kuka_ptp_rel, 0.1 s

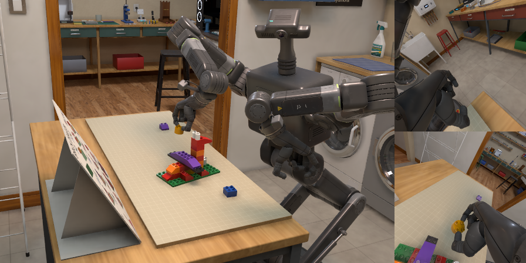R joints 138 12 -115 108 -70 103 -1, 432 -105 128, 22 -2 -98, -6 -100 1, 15, tips 17 26 107, 17 67 108, 7 45 63, -10 42 57, -22 41 51. L joints 146 52 -133 114 117 -115 -155, 361 360 125, 10 18 -98, 88 -47 0, 32, tips 15 -14 108, 16 -79 109, 7 -43 74, -10 -40 66, -22 -39 60. Torso joints 180. Base. Camera 1183 1042 642, -55 -76 -35, -82 57 4

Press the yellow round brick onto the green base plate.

R: PTP_REL {A1 0.84, A2 -3.24, A3 1.77, A4 -2.80, A5 4.10, A6 1.62, A7 3.03}
R: GRIP(0.1)
L: PTP_REL {A1 0.09, A2 0.02, A3 0.02, A4 0.01, A5 0.03, A6 -0.06, A7 0.00}
L: GRIP(32.3)
